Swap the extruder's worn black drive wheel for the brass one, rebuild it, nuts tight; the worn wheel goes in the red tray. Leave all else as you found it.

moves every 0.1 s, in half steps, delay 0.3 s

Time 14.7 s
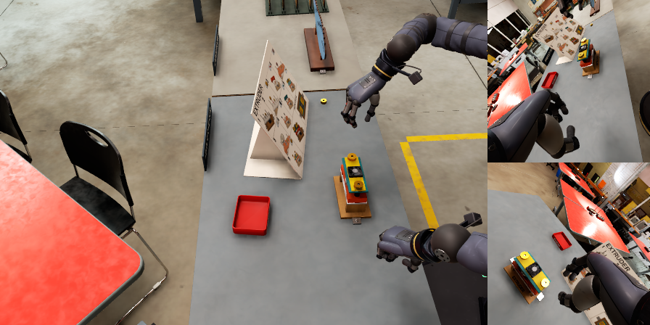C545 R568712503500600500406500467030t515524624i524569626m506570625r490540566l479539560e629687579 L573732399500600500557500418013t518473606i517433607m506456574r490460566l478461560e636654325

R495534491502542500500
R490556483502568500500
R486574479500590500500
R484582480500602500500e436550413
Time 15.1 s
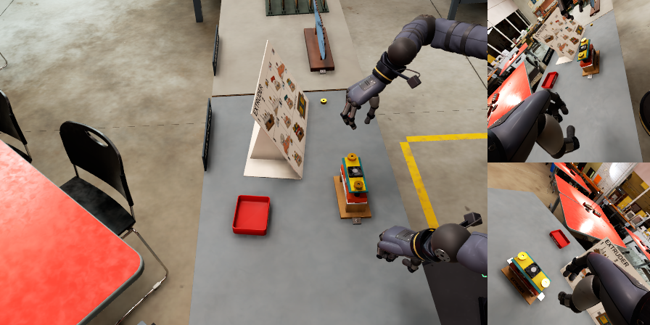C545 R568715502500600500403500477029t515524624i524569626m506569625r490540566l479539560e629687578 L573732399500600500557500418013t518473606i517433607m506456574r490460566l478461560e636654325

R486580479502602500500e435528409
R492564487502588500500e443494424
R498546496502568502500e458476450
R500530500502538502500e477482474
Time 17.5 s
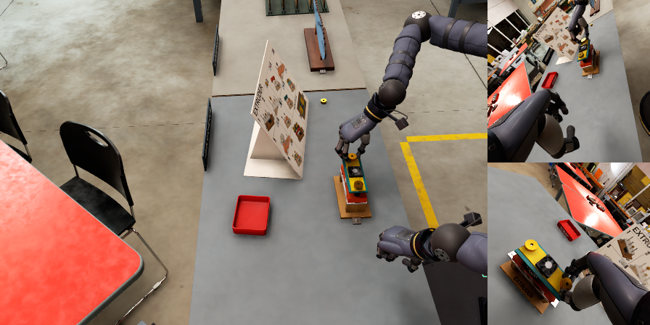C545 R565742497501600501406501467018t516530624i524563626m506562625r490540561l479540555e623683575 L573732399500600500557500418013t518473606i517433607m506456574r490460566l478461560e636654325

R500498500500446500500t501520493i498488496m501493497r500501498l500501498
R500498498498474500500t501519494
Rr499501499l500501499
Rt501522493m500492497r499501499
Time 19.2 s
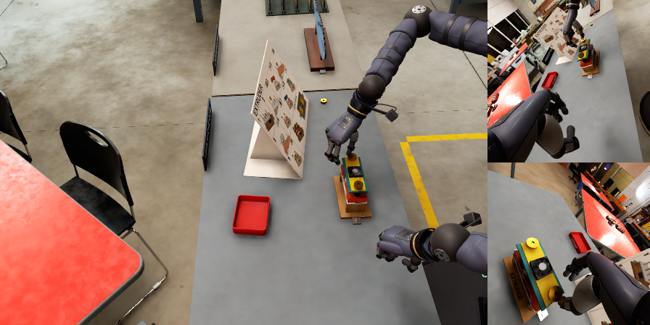C545 R556742497501600500414501449037t512518625i524570626m506569625r490541558l478540553e622678575 L573732399500600500557500418013t518473606i517433607m506456574r490460566l478461560e636654325

R518500478500534500500t509501501r500500502l500500502
R527500487500530500500t508497501r500500502
R528502501500518500500t505494501
R521502512t500495501l501500501
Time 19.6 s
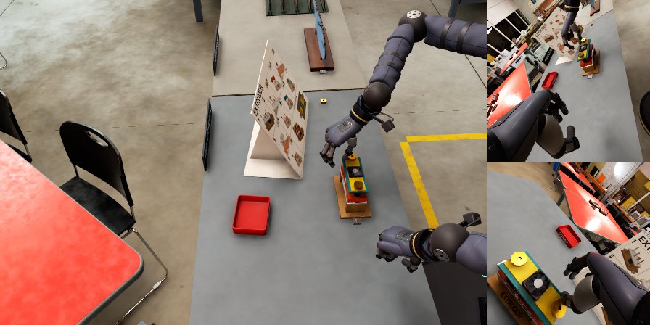C545 R555742493500600500404500474029t512528623i524572626m506571625r490540564l478540558e618679570 L573732399500600500557500418013t518473606i517433607m506456574r490460566l478461560e636654325

R510500521t497496501
R503500528t495496501l500499501
R496500533t492497500
R488502536t489498500
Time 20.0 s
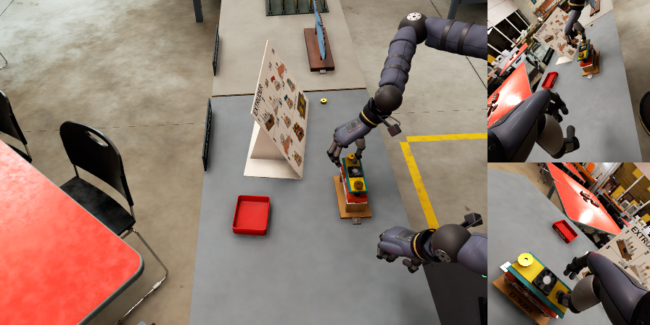C545 R560742493500600499401500484033t521524624i524572626m506571625r490540566l479540559e618681570 L573732399500600500557500418013t518473606i517433607m506456574r490460566l478461560e636654325

R481502532
R474500521t486508499
R470500497t490513498
R473500479t496512498
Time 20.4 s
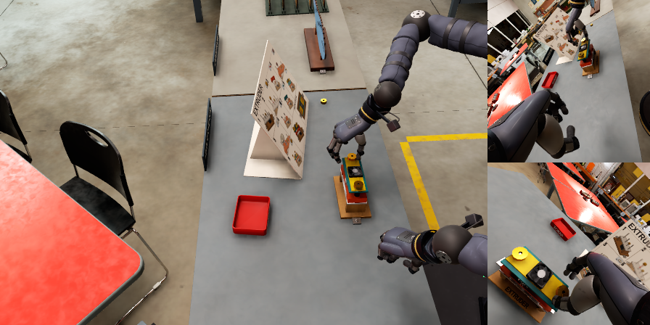C545 R560742498501600500401501485045t521511625i524572626m506571625r490540566l478539560e621681573 L573732398500600500557500418013t518473606i517433607m506456574r490460566l478461560e636654325

R488498469t500507499e477496476
R503498470t504503500e482494482
R517500476t506500501
R528502483t508497502
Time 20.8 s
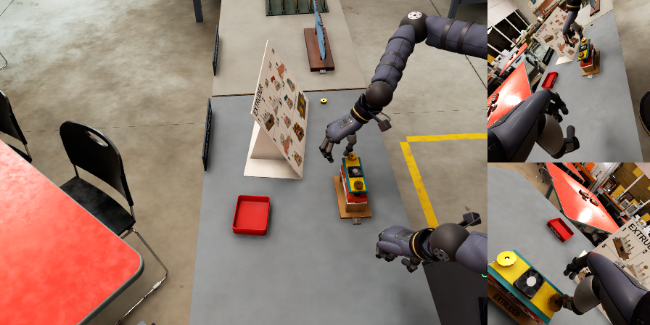C545 R554742497501600500401501485032t507524623i524572626m506572625r490540566l478539560e619681571 L572732399500600500557500418013t518473606i517433607m506456574r490460566l478461560e636654325

R529502491t508492502
R527502503t507488503
R518504520t504486503
R508504531t500485502
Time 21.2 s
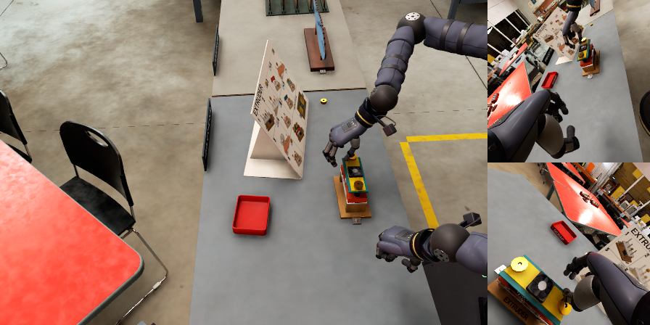C545 R557741492500600500401500484023t512533622i524572626m506571625r490540566l478539560e617680569 L573732399500600500557500418013t518473606i517433607m506456574r490460566l478461560e636654325

R498504536t496487501
R490504537t491490501
R483502530t490495500
R478502517t489504500
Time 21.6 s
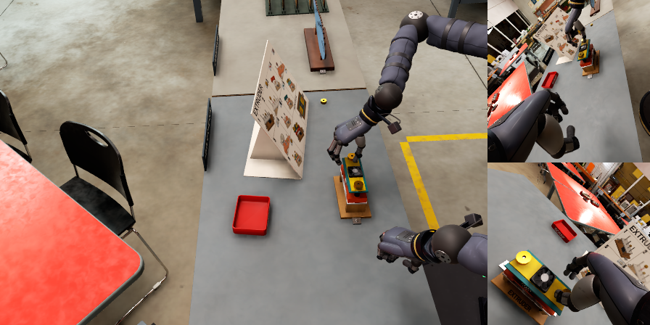C545 R560741495500600499401500484035t526522625i524572626m506571625r490540566l478539560e619681571 L573732398500600500557500418013t518473606i517433607m506456574r490460566l478461560e636654325

R474500499t490510499
R474498483t492513499
R485498472t497515499
R498498466t504515499e479498478
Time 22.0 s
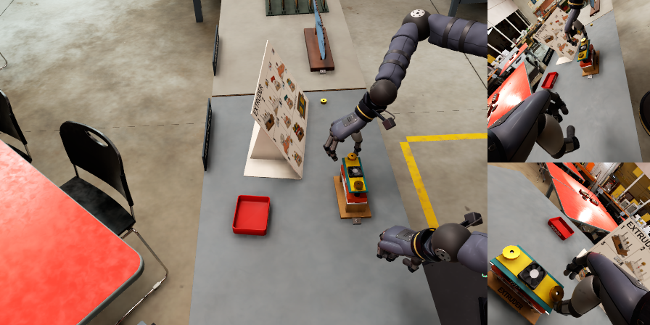C545 R557742499501600500401501485049t515508625i524572626m506571625r490540566l478539560e621680573 L573732399500600500557500418013t518473606i517433607m506456574r490460566l478461560e636654325

R515500470t510512500e486496485
R527500475t513505500
R531502488t512498501
R527504505t509492502
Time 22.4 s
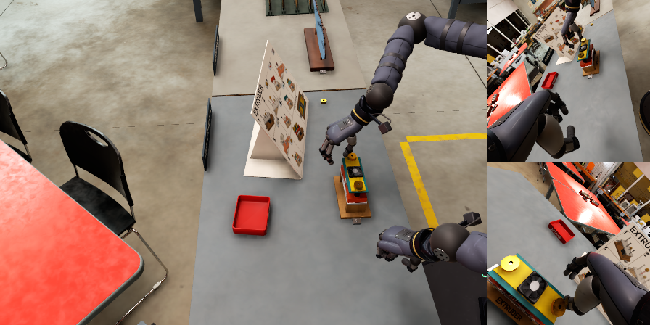C545 R554741494500600500401500484031t504526622i524572626m506572625r490540566l478539560e617680570 L573732399500600500557500418013t518473606i517433607m506456574r490460566l478461560e636654325

R516504520t505490503
R507504529t501488503
R500504534t496486503
R494504537t492485502
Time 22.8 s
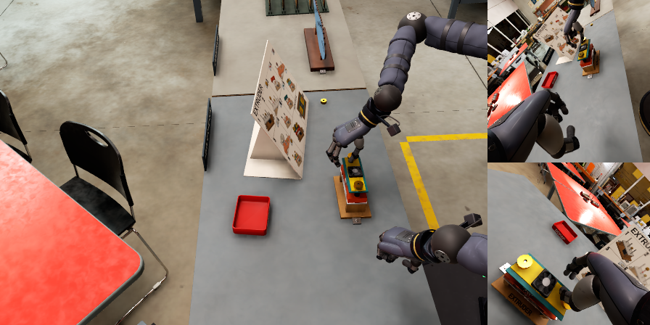C545 R559741493500600500401500484024t520533622i524572626m506572625r490540566l478539560e617680570 L573732398500600500557500418013t518473606i517433607m506456574r490460566l478461560e636654325

R488506534t490485502
R483506528t485485502 L501498508
R480506516t481486502
R478506504t478489501
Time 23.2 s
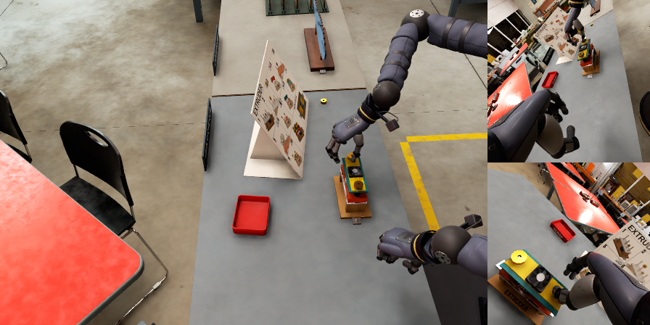C545 R559741496500600499401500484030t533527623i524572626m506572625r490540566l478539560e620680573 L573732398500600500557500418013t518473606i517433607m506456574r490460566l478461560e636654325

R487508495t476493501
R499508488t476498500
R513506488t477502499 L500500502
R521506494t475505497e500500500
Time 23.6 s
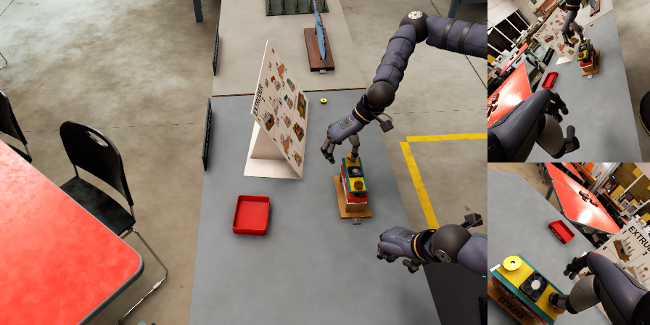C545 R555741495500600499401500485043t530513624i524572626m506572625r490540566l478539560e618680571 L573732399500600500557500418013t518473606i517433607m506456574r490460566l478461560e636654325

R523506505t479504497e507494509
R524504517t482502497 L500498502
R530502533t485500498
R533500545t486498498
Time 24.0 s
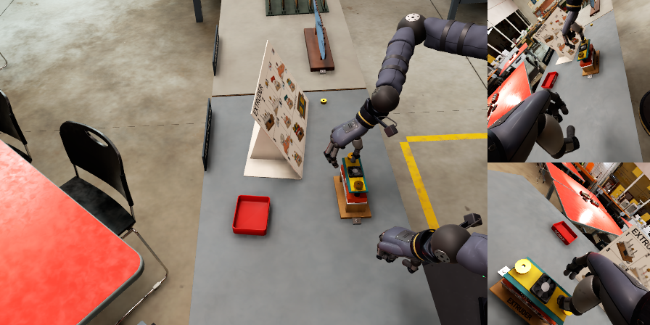C545 R558741491500600499401500485037t513519624i524572626m506572625r490540566l478539560e616681568 L573732399500600500557500418013t518473606i517433607m506456574r490460566l478461560e636654325

R522498536t489501498
R510500513t505502501
Rt514501502
Rt514501502
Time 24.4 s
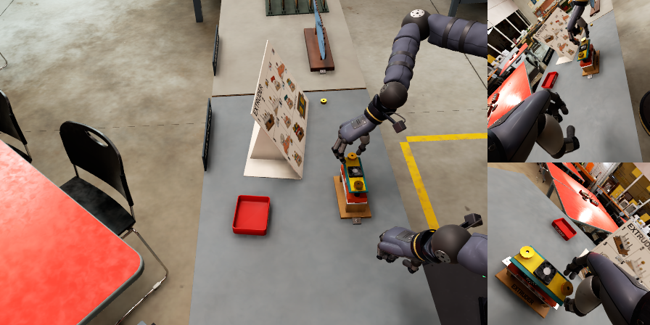C545 R564741496500600500401500485037t499520622i524572626m506572625r490540566l478539560e621680573 L573732399500600500557500418013t518473606i517433607m506456574r490460566l478461560e636654325

Rt509501501
Rt504501500
R500500504
hold
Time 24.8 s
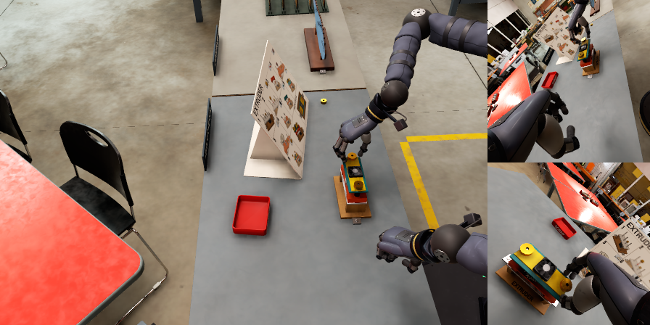C545 R564741496500600500401500484036t512521624i524572626m506572625r490540566l478539560e622680574 L573732398500600500557500418013t518473606i517433607m506456574r490460566l478461560e636654325

R500500500
hold
hold
R500500502
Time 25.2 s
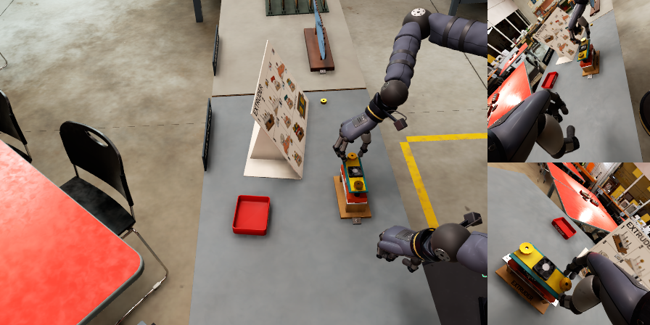C545 R564741497500600500401500484035t515522624i524572626m506572625r490540566l478539560e622680574 L573732399500600500557500418013t518473606i517433607m506456574r490460566l478461560e636654325

R494500503
R482502504
R475502507
R475502511
